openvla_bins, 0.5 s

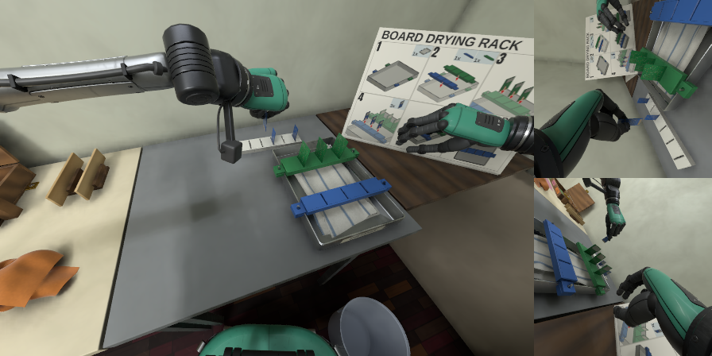R 328 -80 413, -37 15 92, -78 -59 -22, 20, tips 15 29 124, 23 64 125, 6 64 125, -10 40 66, -21 39 59. L -4 -147 413, -11 -4 99, -97 24 -9, 0, tips 14 -41 124, 16 -53 126, 6 -45 63, -10 -42 56, -22 -42 51. Base. Head 1 32. Camera 370, -1 -65 -76

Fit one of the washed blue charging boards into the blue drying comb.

128 128 128 128 128 128 54 128 128 128 128 128 128 128 128 128 128 128 128 128 128 128 182 181 80 112 131 114 1 128 128 128 128 128 128 128 128 128 128 128 128 128 128 128 128 128 128 128 128
